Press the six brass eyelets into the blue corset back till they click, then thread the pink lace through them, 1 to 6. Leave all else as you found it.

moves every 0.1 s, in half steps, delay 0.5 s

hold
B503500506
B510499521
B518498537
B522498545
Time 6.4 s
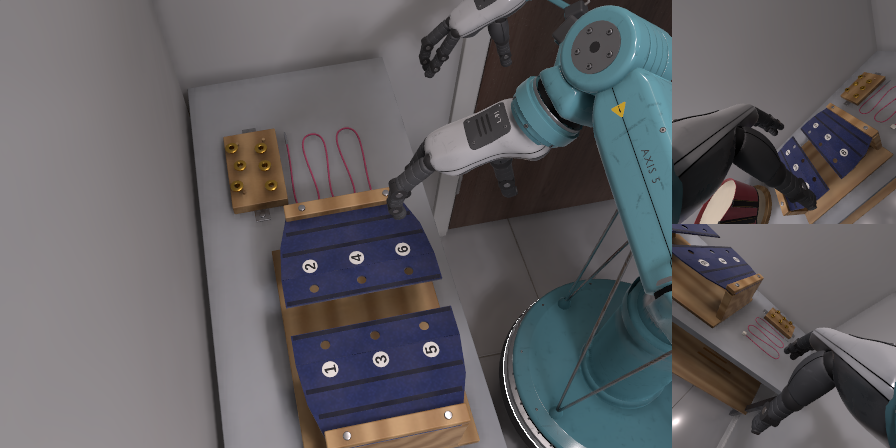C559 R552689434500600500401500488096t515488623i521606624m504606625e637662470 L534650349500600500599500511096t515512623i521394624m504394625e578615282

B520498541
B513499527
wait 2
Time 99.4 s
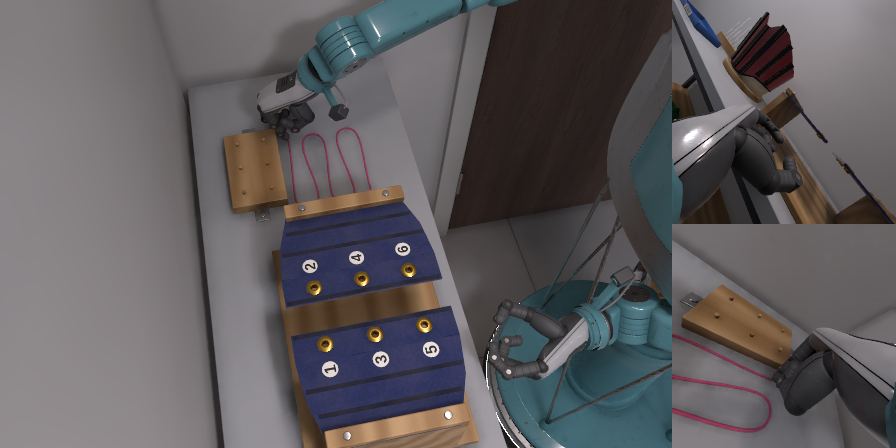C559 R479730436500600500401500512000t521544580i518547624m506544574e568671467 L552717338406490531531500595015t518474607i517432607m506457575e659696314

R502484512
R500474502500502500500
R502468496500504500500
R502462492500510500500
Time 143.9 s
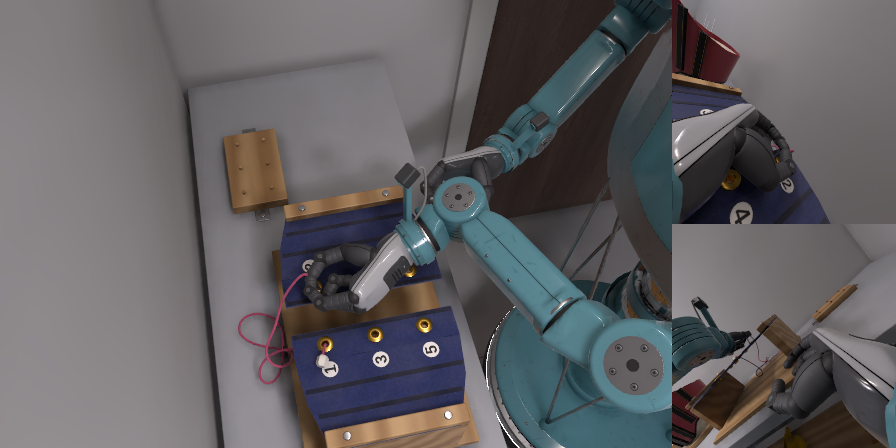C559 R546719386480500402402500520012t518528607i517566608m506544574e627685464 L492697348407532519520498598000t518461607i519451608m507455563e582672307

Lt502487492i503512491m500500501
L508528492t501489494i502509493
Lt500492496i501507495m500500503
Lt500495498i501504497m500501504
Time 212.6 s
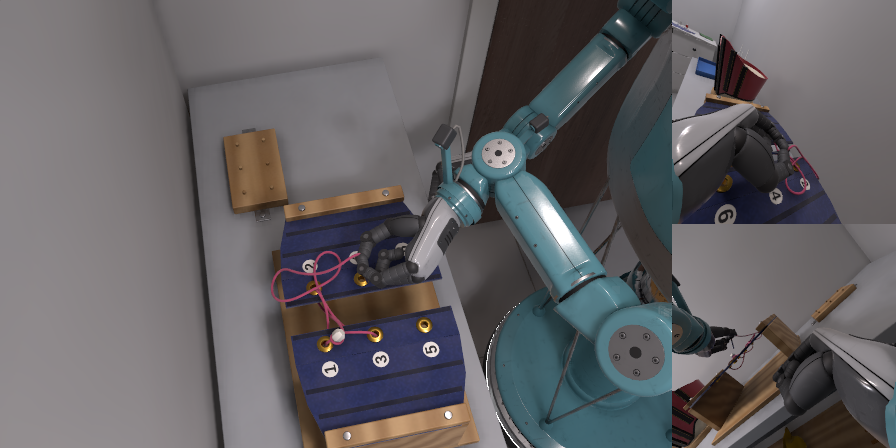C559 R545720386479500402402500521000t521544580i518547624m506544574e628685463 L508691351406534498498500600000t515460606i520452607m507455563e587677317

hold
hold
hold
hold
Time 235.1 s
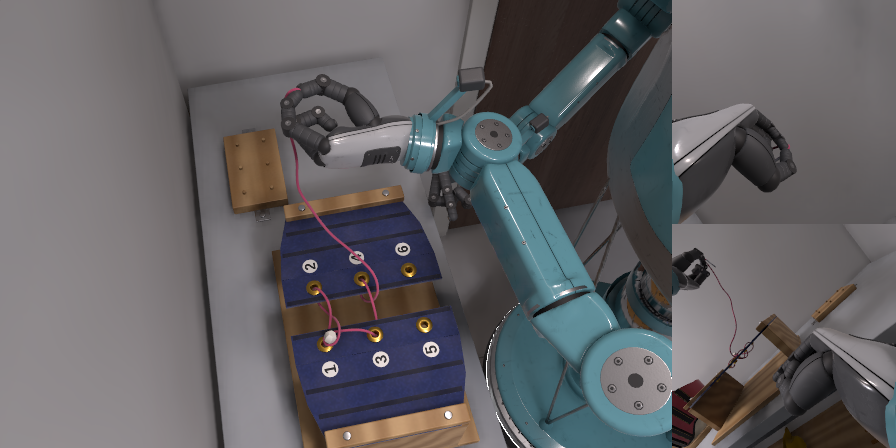C559 R545720386479500402402500521000t521544580i518547624m506544574e628685463 L491641376427482566567500574000t518461607i519450608m507455563e572656300

L560554442487496482500e538530441
L568542436488496486500e536518433
L572534433490496486500e538512431
L570528434492496486500e538508433
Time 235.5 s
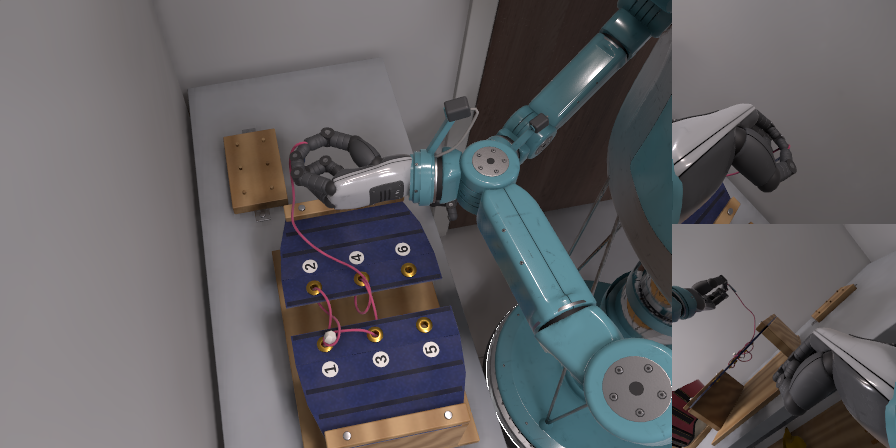C559 R545720386479500402402500521000t521544580i518547624m506544574e628685463 L494665372423508563564499577000t518461607i519450608m507455563e577663296

L566524438492496488500e538504441
L554522450492498490500e532502453
L541514463494498494500e525500465
L521508479
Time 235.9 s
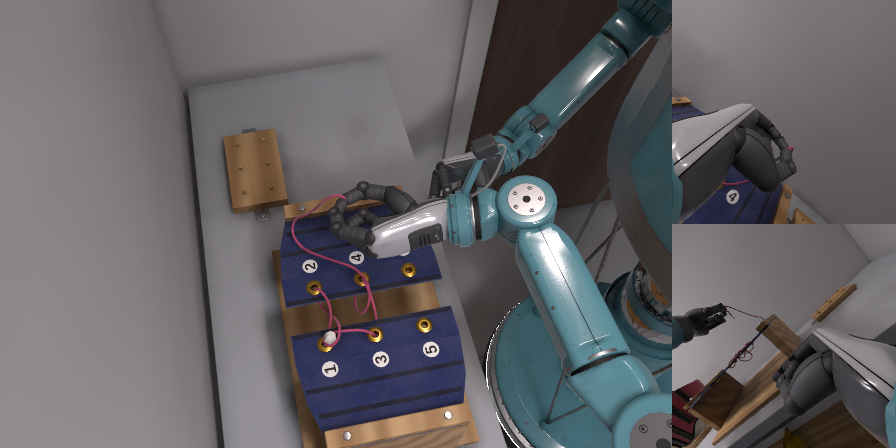C559 R546720386479500402402500521000t521544580i518547624m506544574e628685463 L506677360423524560561500579000t518461607i519450608m507455563e584668283

L508502494
hold
hold
hold
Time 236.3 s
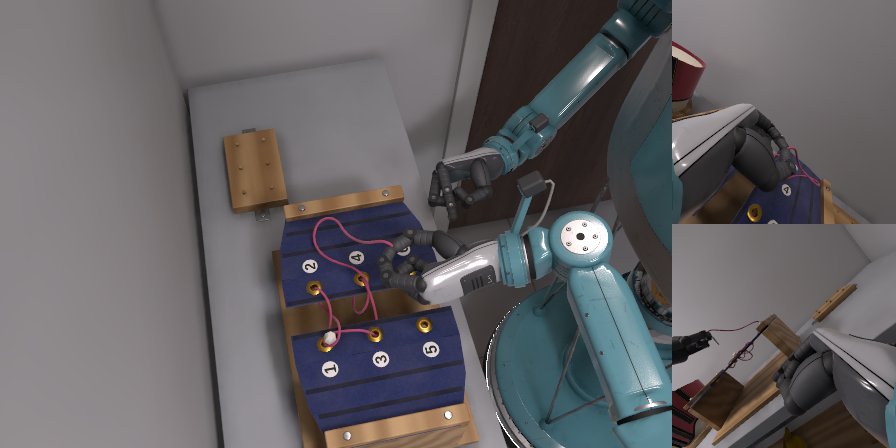C559 R546720386479500402402500521000t521544580i518547624m506544574e628685463 L518681349424533557560500580000t518461607i519450608m507455563e590669274

hold
hold
hold
hold
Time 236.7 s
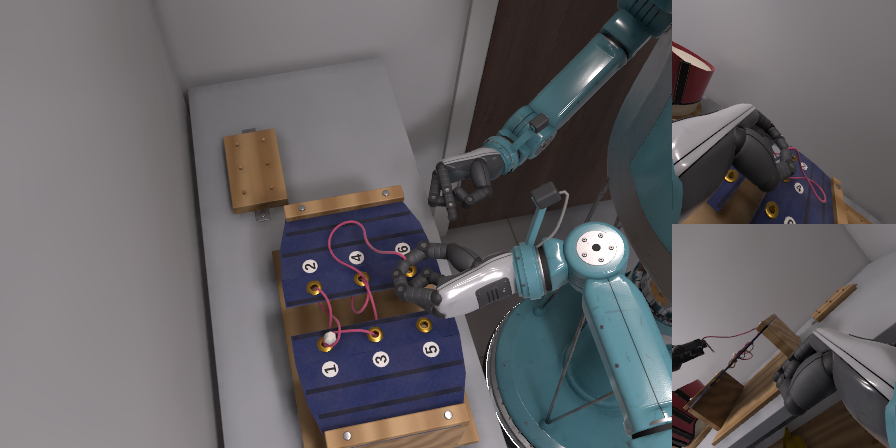C559 R545720386479500402402500521000t521544580i518547624m506544574e628685463 L521683346424534556559500581000t518461607i519450608m507455563e592669272

L504504494500486500500
L510510488500472500500e509534536
L513512484500466500500e518548547
L513512484500464500500e522552553
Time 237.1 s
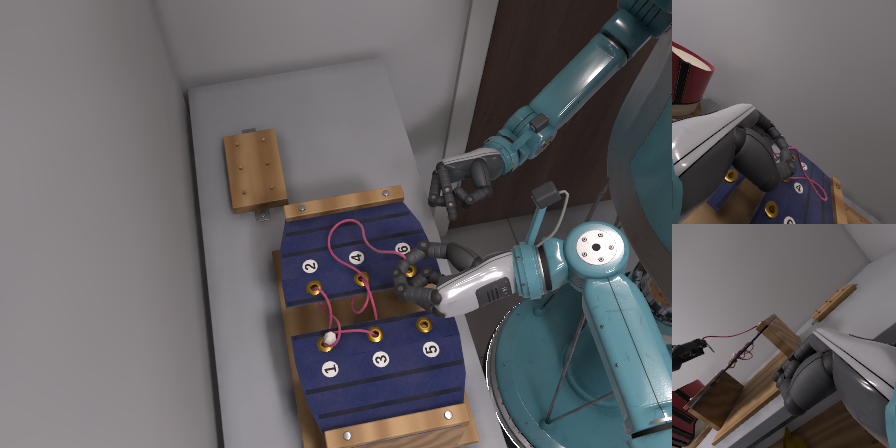C559 R545720386479500402402500521000t521544580i518547624m506544574e628685463 L521682346424534556559500581000t518461607i519450608m507455563e592669272

L513512484500462500500e524550559
L513512484500462500500e524544561
L513512486500462500500e524538561
L513512486500462500500e524534563
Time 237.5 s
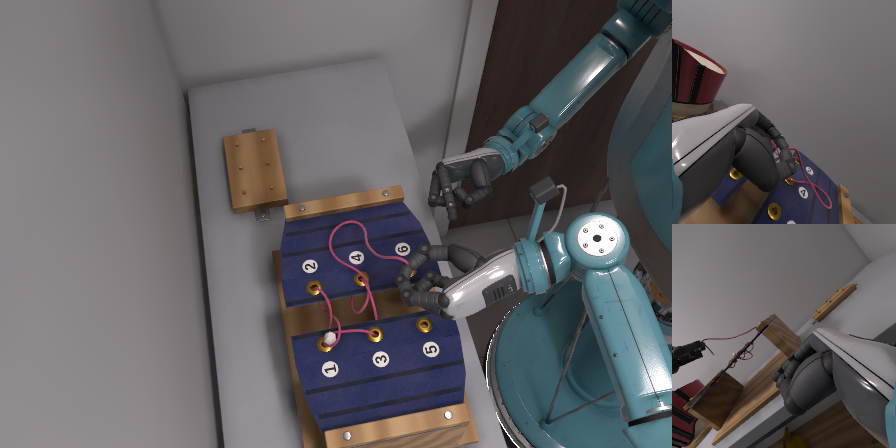C559 R545720386479500402402500521000t521544580i518547624m506544574e628685463 L522684344418534546549500587000t518461606i519450608m507455563e592672275

L513512486500464500500e524530561
L512510486500466500500e522524557
L508508488500472502500e518516547
L506506490500480500500e511510536
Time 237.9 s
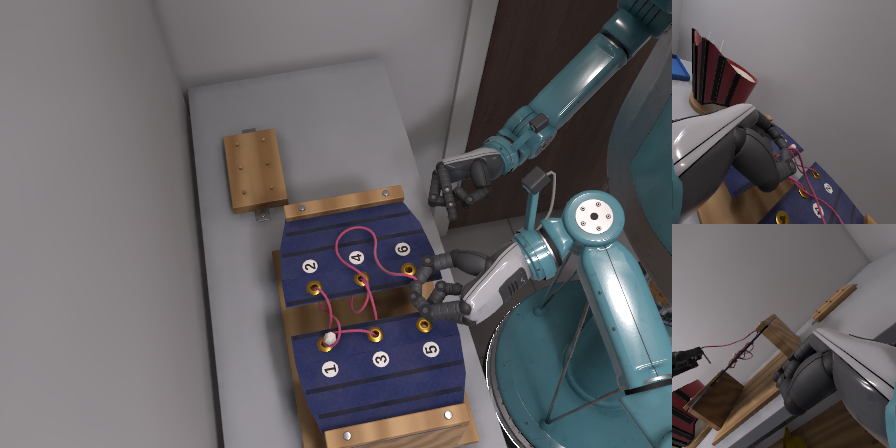C559 R546720386479500402402500521000t521544580i518547624m506544574e628685463 L525686339408534520521500598000t518461606i519450608m507455563e599684290

L504504494500488500500
hold
hold
hold
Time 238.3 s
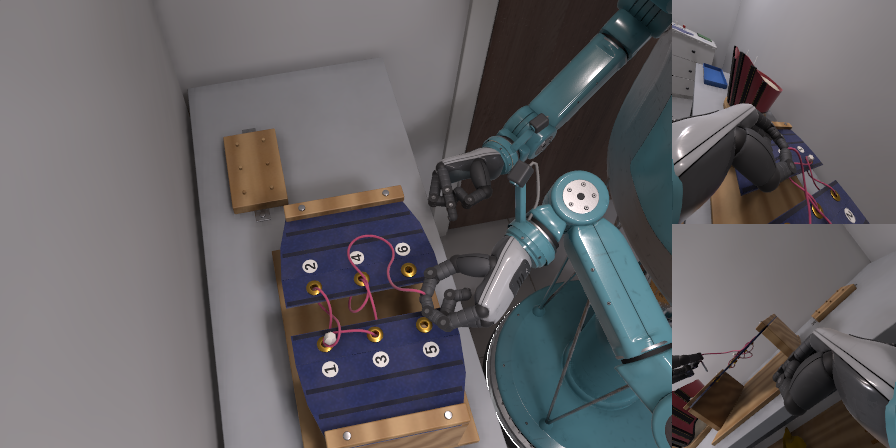C559 R545720386479500402402500521000t521544580i518547624m506544574e628685463 L527689336406534498497500600000t518461606i519450608m507455563e603689301

L500504502506498506500e514508512
L500508504512496510500e529516521
L500510506516496511500e535518527
L502510504516496513500e533514527
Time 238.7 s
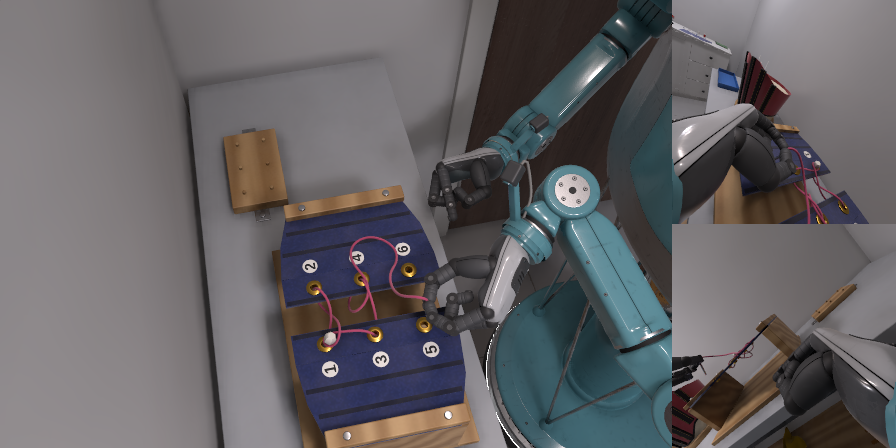C559 R545720386479500402402500521000t521544580i518547624m506544574e628685463 L527689335406534493492500600000t518461606i519450608m507455563e604689303

L502508504514496511500e523510519
L502508502510496508500
L500510500
L500512500502498502500
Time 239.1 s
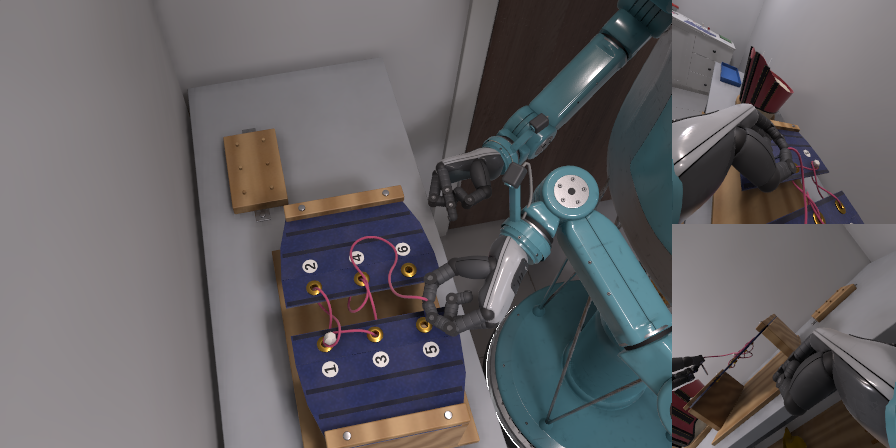C559 R545720386479500402402500521000t521544580i518547624m506544574e628685463 L527690335405530493490492599000t518461606i519450608m507455563e609692307

L500510500
hold
hold
hold
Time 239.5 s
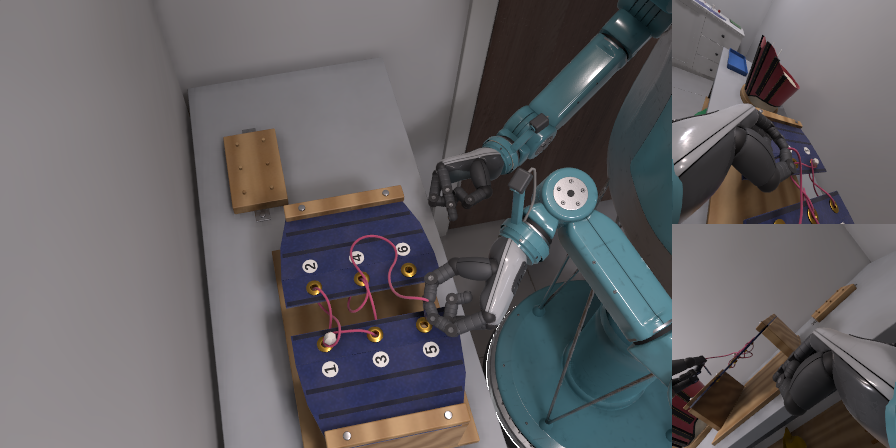C559 R545720386479500402402500521000t521544580i518547624m506544574e628685463 L527692336403525492488484598000t518461606i519450608m507455563e612693310

L500504500
L500508500
L500510500
L500510500
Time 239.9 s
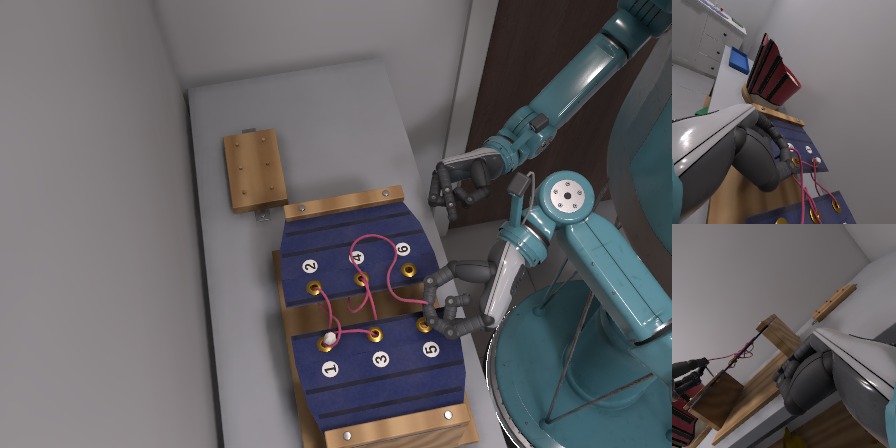C559 R545720386479500402402500521000t521544580i518547624m506544574e628685463 L527693336403524492488483598000t518461606i519450608m507455563e612693310

L500510500
L500510498500502500500
L502512496494510496500
L502514496488520492500
L502514494486524490500
